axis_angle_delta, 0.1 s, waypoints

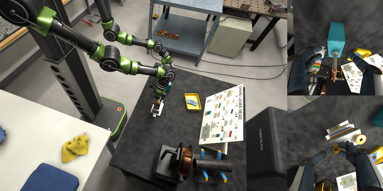R 601 -37 163, 3 4 -100, 31 95 5, 14, tips 0 -16 144, 12 15 145, -12 15 145. L 590 248 142, 24 -44 -87, 87 49 0, 67, tips 0 43 146, 12 -41 146, -12 -42 146. Base. Camera 664 -603 1054, -16 53 -83, 94 34 4

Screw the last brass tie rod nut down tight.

right position: 0.0 0.1 0.1; rotation: 0.05 -0.02 -1.00 63.4; gripper: 0.1; thumb: 0.0 2.4 -1.2; index: 0.0 -1.7 -0.7; middle: 0.0 -1.6 -0.7
left position: 0.1 0.1 0.0; rotation: 0.49 0.49 0.72 0.3; gripper: 6.8; thumb: 0.0 0.0 0.0; index: 0.0 0.0 0.0; middle: 0.0 -0.1 0.0
base: 0.0 0.0 0.0
